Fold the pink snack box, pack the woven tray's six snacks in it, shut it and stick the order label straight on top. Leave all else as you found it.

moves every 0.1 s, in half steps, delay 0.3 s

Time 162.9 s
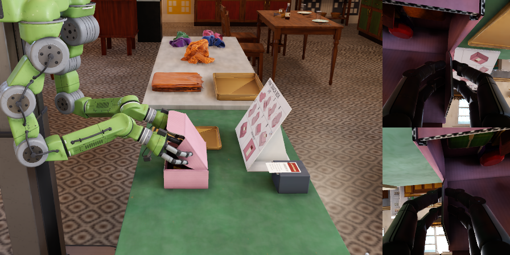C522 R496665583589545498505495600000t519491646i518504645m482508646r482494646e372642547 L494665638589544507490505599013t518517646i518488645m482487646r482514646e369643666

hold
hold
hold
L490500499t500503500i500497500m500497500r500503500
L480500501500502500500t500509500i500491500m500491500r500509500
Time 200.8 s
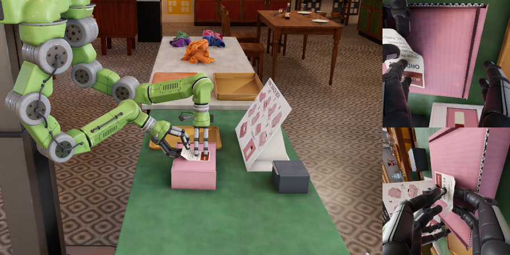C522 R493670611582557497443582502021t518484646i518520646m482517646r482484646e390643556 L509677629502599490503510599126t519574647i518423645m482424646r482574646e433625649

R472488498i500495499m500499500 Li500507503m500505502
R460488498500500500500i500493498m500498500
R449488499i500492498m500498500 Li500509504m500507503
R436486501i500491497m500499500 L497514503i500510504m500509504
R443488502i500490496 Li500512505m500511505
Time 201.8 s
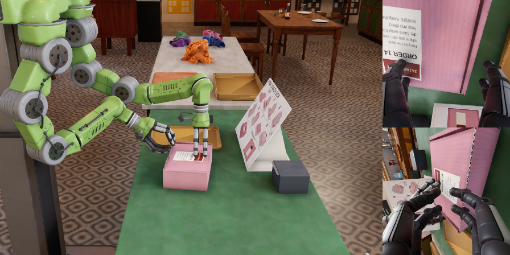C522 R478667611582557498443582502014t518484646i518514645m482516647r482484646e385642549 L509677628502599489503511599126t519574647i518422645m482422645r482574646e433625649

Li500516506m500515505
R503502503 Lm500515505
Li500517506m500515505
Lm500516505
hold
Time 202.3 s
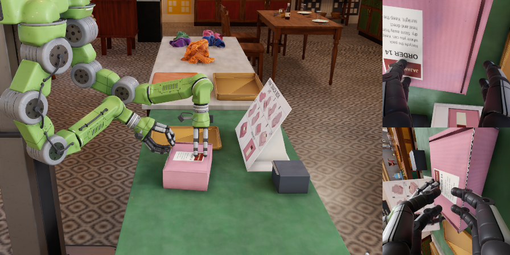C522 R478667611582557497443582502017t518484646i518516646m482516647r482484646e385642549 L509677628502599489504511599126t519574647i518423645m482423646r482574646e432625649

Li500518505m500516505
R501498499500500503500t500497500i500503500m500503500r500496500 L496514507510500501500m500516505
R503488476502500510500t500491500i500509500m500509500r500491500 L480494503510506501500i500518505m500516505
R504476452502500518500t500486500i500514500m500514500r500486500 L463474498510512501500m500516505
R504468438502500521500t500483500i500517500m500517500r500483500 L455464499i500513504
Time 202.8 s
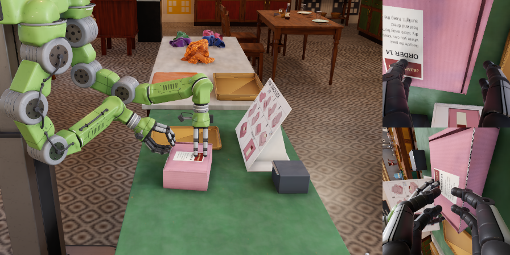C522 R478667611582557497443582502017t518484646i518516646m482516647r482484646e385642549 L509677628502599489504511599126t519574647i518424646m482425646r482574646e432625649

R502466436502500521500t500483500i500518500m500519500r500481500 L456460500506504500500i500499501m500501501
R507466438502500521500t500483500i500519500m500519500r500481500 L452472502i500488497m500490497
R514468439501500523500t500482500i500519500m500519500r500481500 L451492503i500486496m500487496
R518468440501500523500t500483500i500518500m500518500r500482500 L463516504
R518468440501502523500 L483534503i500495498
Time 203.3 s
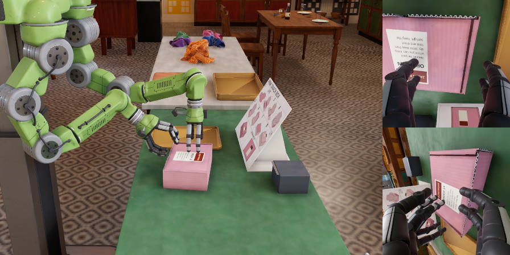C522 R480661598572570499430571503060t518462646i518537646m482537647r482463647e380638548 L500670628502600492509508599119t519574647i518439651m482438651r482574646e424624649

R518466440501502523500 L493544502
R518466440501500523500 L497540500
R516466439501500523500 L497524500
R515468443501500520500 L496512502
R510480463502502513500 L496486499
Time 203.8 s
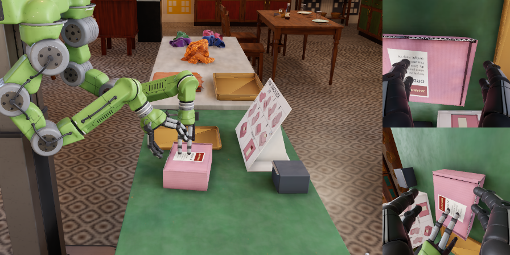C522 R484653582556583501417556504099t518442647i518557647m482558647r482442647e386634556 L494677628501600493509507599126t519574647i518426647m482426647r482574646e420628650

R504492484500502506500 L497460500
L500442508
L501438520
R496500502499500499500 L501440525
L505444530
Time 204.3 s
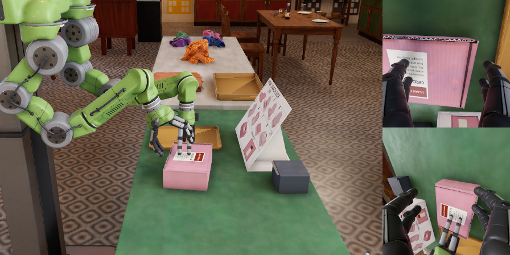C522 R487648572545589502411545505100t518442647i518558647m482558647r482442647e392630558 L495672629501600492509508599126t519574647i518426647m482426647r482574646e420626650

L510450542
L513454556
L515456563
L512460560
L507474539
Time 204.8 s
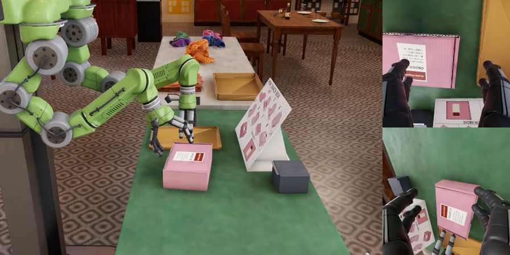C522 R486648573546589501411546505100t518442647i518558647m482558647r482442647e392630558 L496658637502600493509507599126t519574647i518426647m482426647r482574646e423618652

R497498500
L499498501
hold
hold
hold
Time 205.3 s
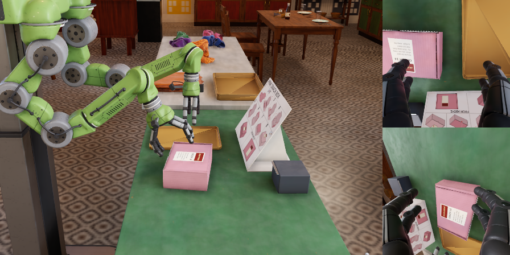C522 R486648573546589501411546505100t518442647i518558647m482558647r482442647e392630558 L499652647501600493509507599126t519574647i518426647m482426647r482574646e425613655

hold
R496498499 L499500501
hold
hold
hold
hold
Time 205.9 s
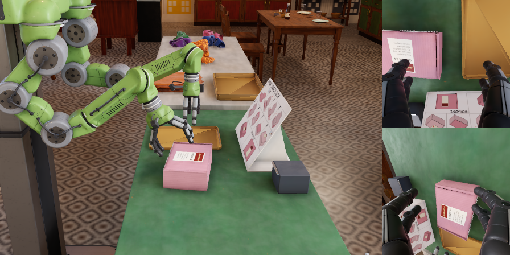C522 R486648572546589501411546505100t518442647i518558647m482558647r482442647e391630558 L499652647501600493509507599126t519574647i518426647m482426647r482574646e425613655

hold
hold
hold
hold
hold
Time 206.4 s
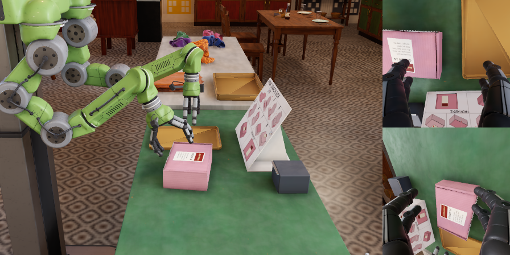C522 R486648572546589501411546505100t518442647i518558647m482558647r482442647e391630558 L499652647501600493509507599126t519574647i518426647m482426647r482574646e425614655

hold
hold
hold
hold
hold
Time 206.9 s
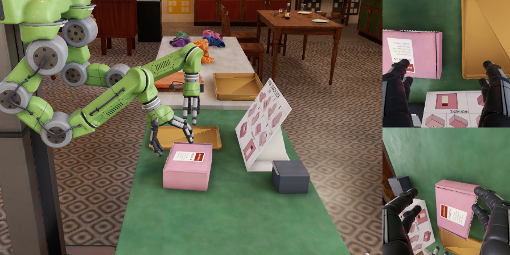C522 R486648572546589501411546505100t518442647i518558647m482558647r482442647e391630558 L499652647501600493509507599126t519574647i518426647m482426647r482574646e425614655

done
